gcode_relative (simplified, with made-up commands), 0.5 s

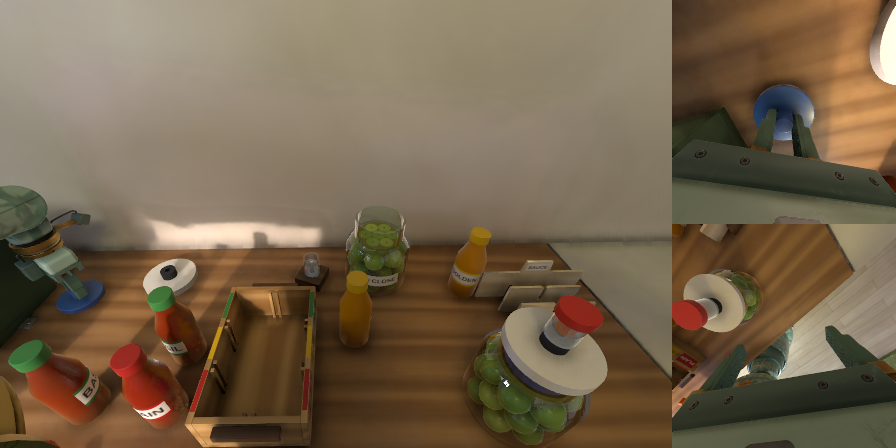R 425 -233 278, 0 0 -100, 0 -100 0, 110. L 265 737 29, 0 1 -100, 1 -100 -1, 23. Base. Head 29 37. Camera 167 42 526, 70 38 -60, 48 -88 0

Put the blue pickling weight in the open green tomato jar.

T2 G91 G1 X18.2 Y-26.8 Z39.1 A0.0 B0.0 C0.0 S0.1
